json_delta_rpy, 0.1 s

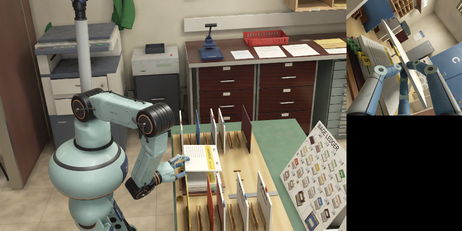R 370 -47 118, 83 56 4, 47 -73 49, 1, tips 0 -6 145, 11 7 145, -5 2 145. Base. Camera 309 -1528 1058, 1 90 -44, 100 -4 -5

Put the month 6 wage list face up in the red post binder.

{"arm": {"position": {"x": 0.0, "y": 0.0, "z": -4.1}, "rotation": {"roll": 0.0, "pitch": 1.0, "yaw": 0.0}, "grip": 0.14}}
